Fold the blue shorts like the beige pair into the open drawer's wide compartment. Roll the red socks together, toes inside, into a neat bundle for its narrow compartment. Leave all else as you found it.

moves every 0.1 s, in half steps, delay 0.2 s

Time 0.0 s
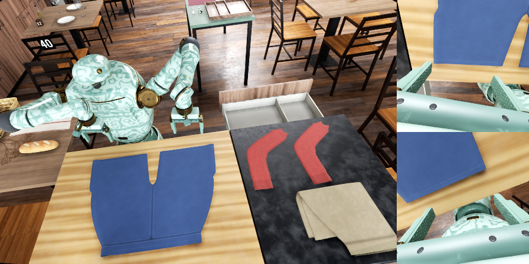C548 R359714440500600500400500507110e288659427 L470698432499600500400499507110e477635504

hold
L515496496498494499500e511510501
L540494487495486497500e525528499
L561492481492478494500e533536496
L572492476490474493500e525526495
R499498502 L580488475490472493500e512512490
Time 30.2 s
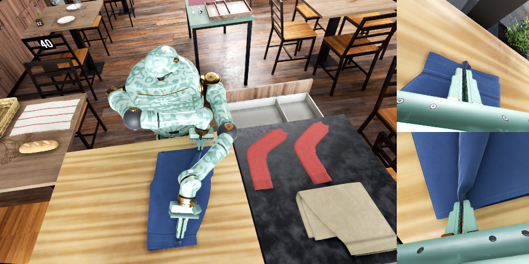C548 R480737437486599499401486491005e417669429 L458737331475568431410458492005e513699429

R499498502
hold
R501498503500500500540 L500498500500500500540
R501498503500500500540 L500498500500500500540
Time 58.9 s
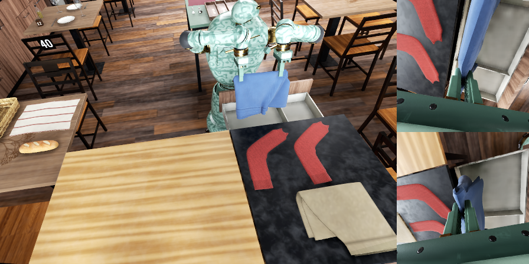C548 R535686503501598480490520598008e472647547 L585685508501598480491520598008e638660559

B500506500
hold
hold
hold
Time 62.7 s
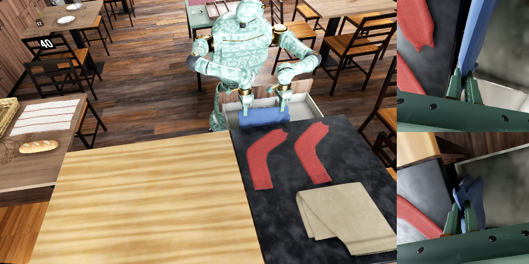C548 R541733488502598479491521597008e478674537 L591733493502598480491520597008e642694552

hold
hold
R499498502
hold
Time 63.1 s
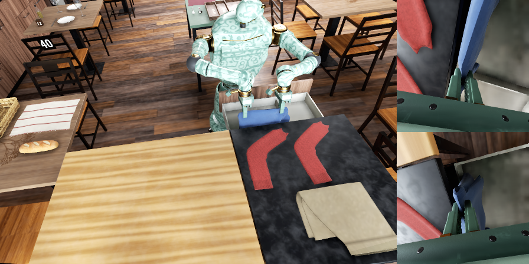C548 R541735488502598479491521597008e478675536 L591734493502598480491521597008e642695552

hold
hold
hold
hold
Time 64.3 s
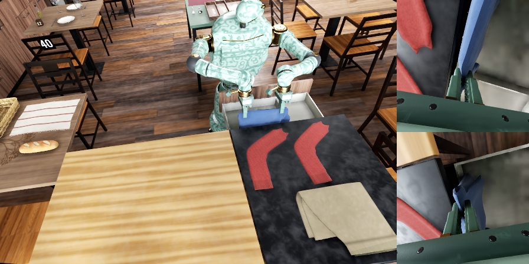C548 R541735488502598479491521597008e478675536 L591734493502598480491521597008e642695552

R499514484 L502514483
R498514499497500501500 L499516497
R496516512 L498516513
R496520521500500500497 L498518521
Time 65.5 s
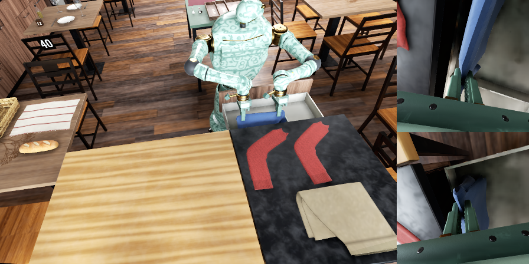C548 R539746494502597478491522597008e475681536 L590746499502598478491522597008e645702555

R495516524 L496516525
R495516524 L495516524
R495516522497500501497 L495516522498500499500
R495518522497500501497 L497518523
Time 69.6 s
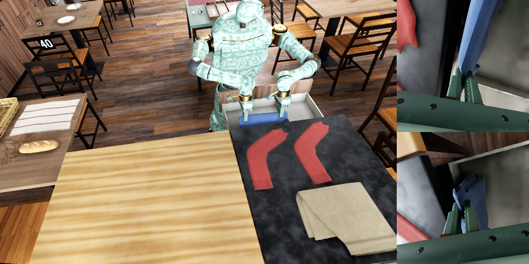C548 R542744490502598479491521597008e479680536 L592744495501598479491521597008e645702554

hold
hold
hold
L500498500
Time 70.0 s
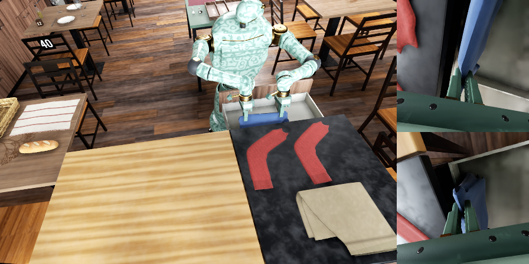C548 R542744490502598479491521597008e479680536 L592744495501598479491521597008e645702554

hold
R502498501 L502498501
R512500504 L513498504
R521502506501500498500 L524500505
R520504505 L521502506
R511506505 L511504505501500498500
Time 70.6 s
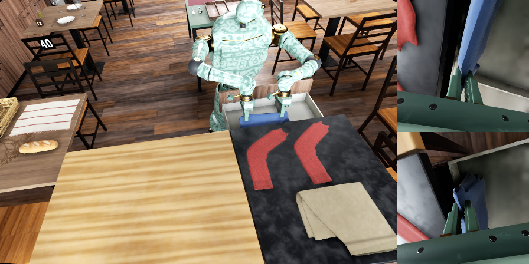C548 R544744490502598479491521597008e480680535 L594744495501598479491521597008e646702555

R499510506 L500508504
R493514505 L493512505
R487516504 L488516505
R484518505 L486518506
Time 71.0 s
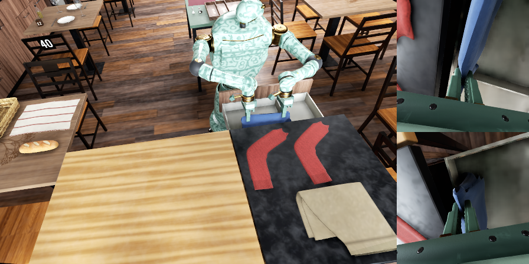C548 R546746491502598479491521597008e482681535 L596746496502598480491520597008e647703556

R484516505 L484518505498500499500
R484514505 L484516505
R483512507 L485512508
R482512509497498501500 L484510510
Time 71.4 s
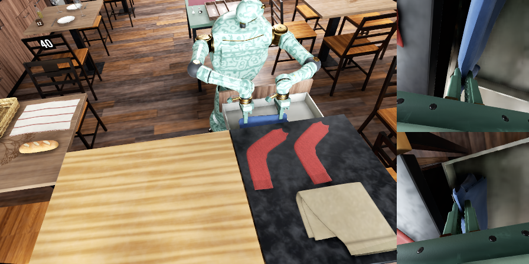C548 R542750492502598480491521597008e479683535 L593750497502598479491521597008e646705556

R481510511 L483510512497500501500
R483510512498500499500 L483510512
R485508513 L486510511498500499500
R485508513 L485510513
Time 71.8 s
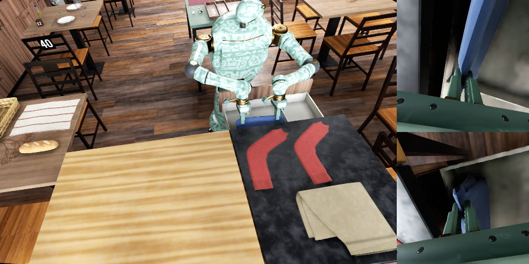C548 R539753494502598478491522597008e475685536 L589753499502598478491522597008e645707556

R485508513 L486508515
R486508515 L486508515
R485508517 L487508516
R485508517 L487508516
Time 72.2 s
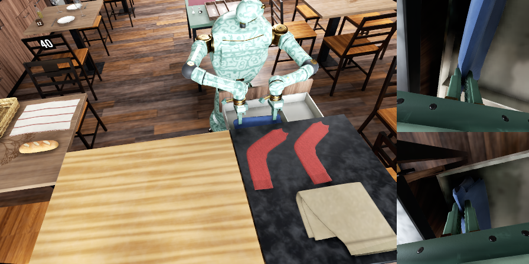C548 R536756496503598478491522597008e471686537 L586755501502598478491522597008e644708555

R489508517 L489510517
R491508518 L493510519
R493508519 L495508520
R496508518497500501500 L496506518498500499500
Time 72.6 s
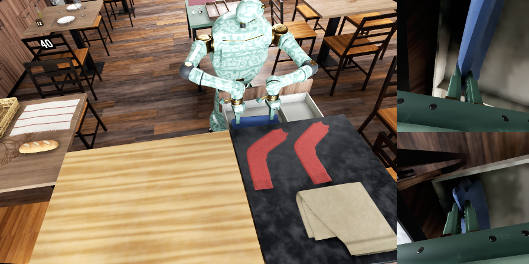C548 R533758500503598478491522597008e467687538 L583758505502598478491522597008e643710556

R497510519 L497508519
R496508521 L496508521497500501500
R496508521 L496508521
R496508521498500499500 L498508521
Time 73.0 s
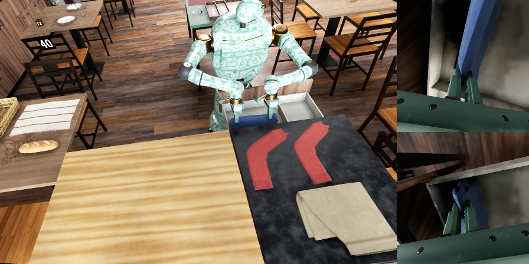C548 R532760504502597477491523597008e465688538 L582760508503597477491523597008e644711556

R498508521 L500508522
R500506522 L501508521498500499500
L501504512
R498500504 L500500504
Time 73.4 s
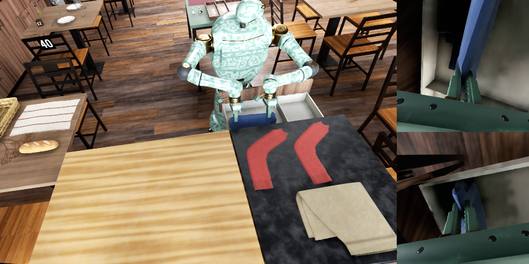C548 R531762509503597476491524597008e463689539 L582762514502597476491524597008e646712558

hold
hold
hold
hold
hold
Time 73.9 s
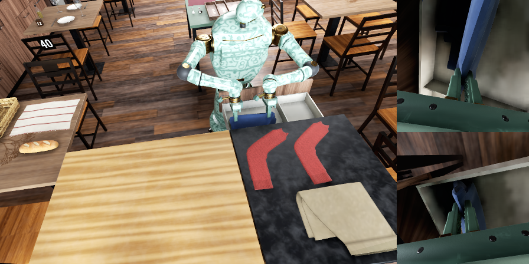C548 R531763510503597477491524597008e463689539 L582763515502597476491524597008e646713558

hold
R500506509497500501500e500512500 L500506509
R502516519 L500514518
R500518522497500501497 L500518522498500499500
R500516522497500501497 L502516523
R499518524497500501497 L502516523
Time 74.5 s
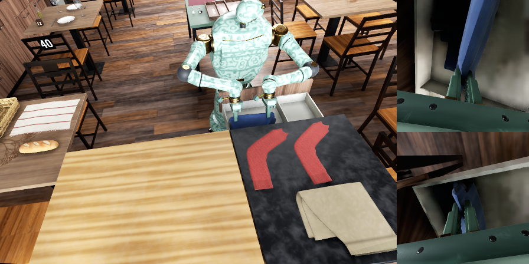C548 R532765512502597476491525597008e463691539 L582765517502597476491524597008e647714559

R500518522498500499497 L500518522498500499500
R502516523500500500497 L500518522
R500518522499500502497 L500516522
R500518522497500501497 L500518522497500501500
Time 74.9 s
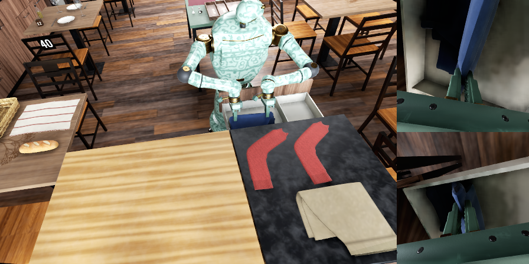C548 R532769517502597474491526596008e463694539 L582769522503597475491525596008e648716561

R500518522498500499497 L500518522
R503516521498500499497 L502516523498498499500
R503516521497500501497 L502516523498500499500
R500518522497500501497 L501518521496500498500
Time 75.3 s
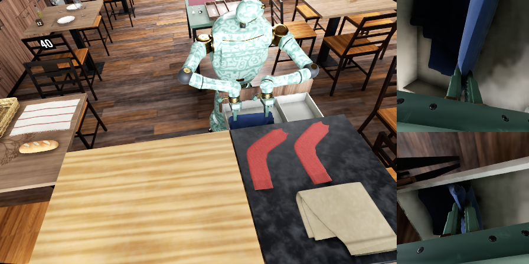C548 R532774522502596473491527596008e463696539 L582773527502596473491527596008e650719563

R500518522496500498497 L500518522
R500516522496500498497 L500516522497500501500
R500518522497498501497 L502516523
R500518522497500501497 L502518523498500499500
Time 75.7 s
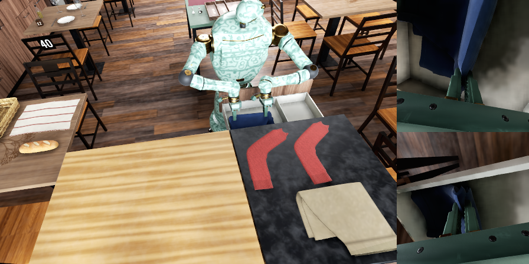C548 R532778527502596471492529595008e464699540 L582777531503596472491528596008e650722565

R500516522498500499497 L500518522496500498500
R500516522498500499497 L500516522
R500516522497500501497 L500516522497500501500
R500518522497500501497 L500516522
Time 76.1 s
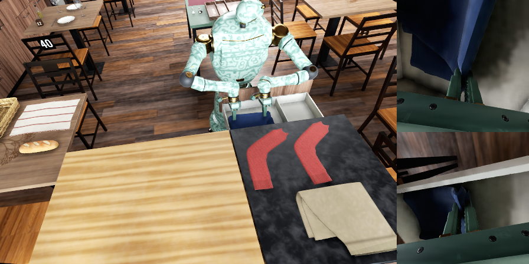C548 R532782532503595470491530595008e465702540 L582782536503595470491530595008e651725567

R499518524496500498497 L500516522498500499500
R499516524 L499516524496500498500
R499514520497500501500e517494493 L498514521
R498508513e518484491 L500510513
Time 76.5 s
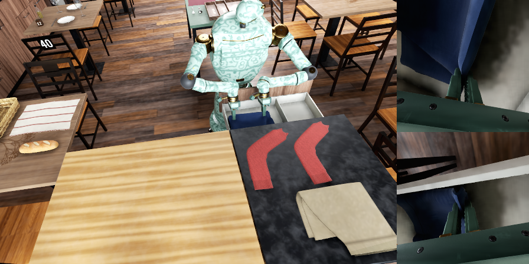C548 R532786537503595468491532594008e466706540 L582785541503595469491532594008e652728570

R500502504500500500497
hold
hold
hold
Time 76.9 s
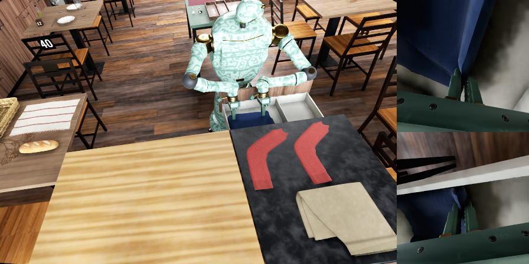C548 R532788539503594467491533594008e468704539 L582787543503595468491532594008e652730571

R499496502500500500540 L499496502500500500540
R499496502500500500540 L499496502500500500540
R499496502500500500529 L501496503502500501539
R499494502502500501500 L501496503
R499494502 L499496502
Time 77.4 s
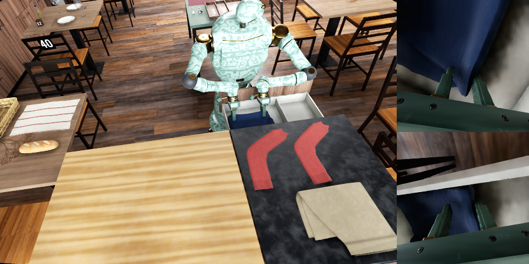C548 R532787539503595468491532594048e468704539 L582787544503595468491532594047e652730571

R501496503 L499496502
R501498503501500498500
hold
hold
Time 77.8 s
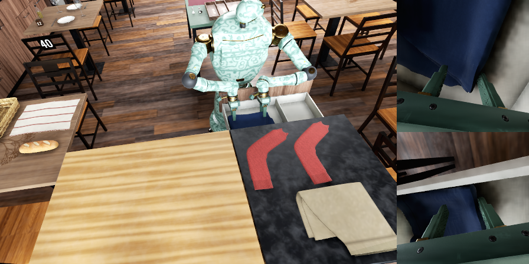C548 R532787539502595469491532594056e468704539 L582786544503595469491531595056e652729571

R500498509510500503520 L500498509510500503520
R498494517519500503500 L499494515521500504500
R496488516521498502500 L497488514523500503500
R496480512521498502500 L496480512521500502500
